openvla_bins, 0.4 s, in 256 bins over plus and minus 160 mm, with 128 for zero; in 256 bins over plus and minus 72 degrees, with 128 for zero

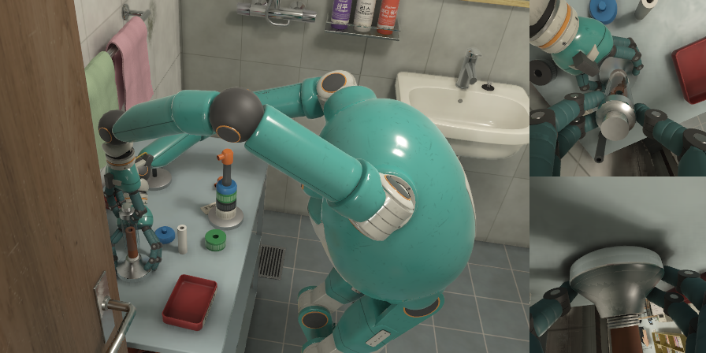R -323 217 1313, 0 99 -14, 100 -1 -3, 73, tips 0 -48 145, 12 48 147, -12 36 146. L -312 86 1217, -6 79 61, 76 44 -48, 26, tips 0 22 144, 12 -21 146, -12 -21 146. Base. Camera 1766, 6 -79 -60

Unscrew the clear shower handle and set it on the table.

128 128 128 128 128 128 117 128 128 128 128 128 128 128 128 128 129 87 91 127 142 139 23 128 128 128 128 128 128 128 128 128 128 128 128
